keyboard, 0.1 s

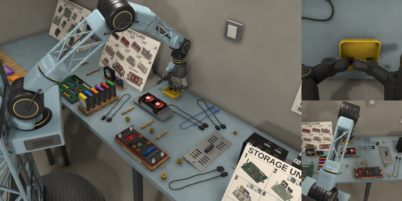R 144 937 1332, -2 100 3, -69 -3 72, 6, tips 0 -18 158, 30 109 169, 0 12 161, -30 108 170. Base. Camera 983, 0 61 79, 100 0 0

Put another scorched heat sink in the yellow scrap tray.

> f5 s1 x6
